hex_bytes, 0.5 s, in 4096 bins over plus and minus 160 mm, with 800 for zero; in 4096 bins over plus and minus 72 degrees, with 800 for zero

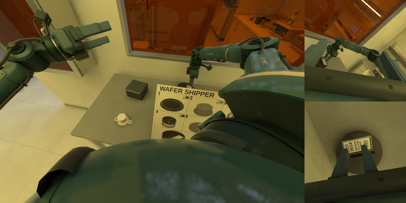R 278 492 577, 6 99 -9, -22 -8 -97, 26. L -149 119 375, 85 -9 53, 40 -54 -74, 110. Base. Head -34 51. Camera 1407, 0 77 64, 100 0 0

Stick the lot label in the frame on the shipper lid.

82181F6038008008006A9800800800800800800000800800800800800
